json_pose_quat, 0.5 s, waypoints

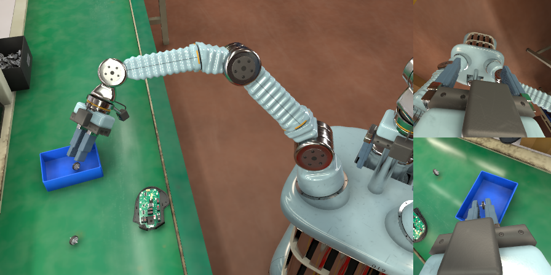R 514 -672 51, 75 -4 -66, -6 -100 0, 17. L 313 -3 212, 0 0 -100, 0 -100 0, 94. Camera 913 -32 833, -58 -37 -73, -53 85 -1
{"right": {"position": [0.514, -0.672, 0.051], "rotation": [0.009, 0.912, -0.026, 0.410], "gripper": 0.017}, "left": {"position": [0.313, -0.003, 0.212], "rotation": [0.001, -1.000, 0.001, 0.001], "gripper": 0.094}}

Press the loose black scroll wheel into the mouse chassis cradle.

{"right": {"position": [0.514, -0.672, 0.052], "rotation": [0.010, 0.912, -0.025, 0.409], "gripper": 0.022}, "left": {"rotation": [0.000, -1.000, 0.000, 0.000]}}
